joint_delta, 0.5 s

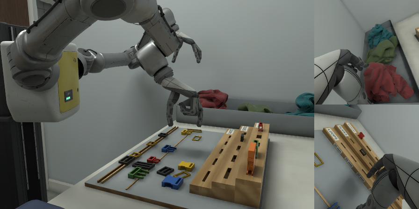R joints 107 63 -99 121 -114 77 -89, 552 -187 114, 0 -15 -99, 99 -15 2, 48, tips 11 7 134, 16 95 135, 7 47 80, -11 44 71. L joints 61 73 -22 124 75 -100 56, 591 325 294, 0 0 -100, -100 0 0, 104, tips 9 10 133, 25 -112 135, 6 -113 135, -11 -113 131. Torso joints 591. Base. Camera 490 -987 329, -3 98 -19, 100 3 0

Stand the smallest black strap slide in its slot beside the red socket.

R547317489588392510381501t500500500i500501500m500500499r500500499 L500500501500501501500500
